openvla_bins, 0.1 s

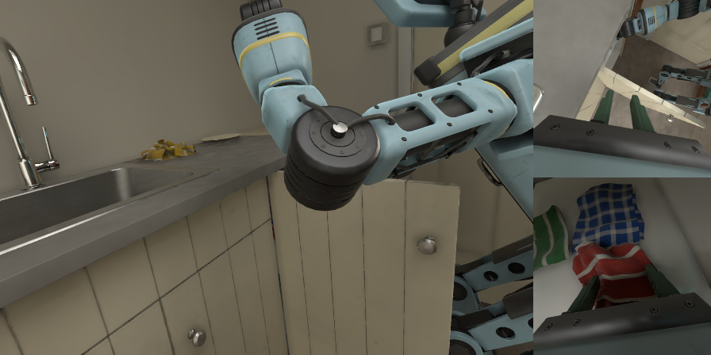R 113 207 1163, -49 65 58, 56 -27 79, 79. L 53 -127 622, 28 71 65, 92 -1 -38, 30. Base. Camera 1064, -12 -96 -26

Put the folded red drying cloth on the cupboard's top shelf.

128 127 127 128 128 128 199 128 128 128 128 128 128 69 128 128 128
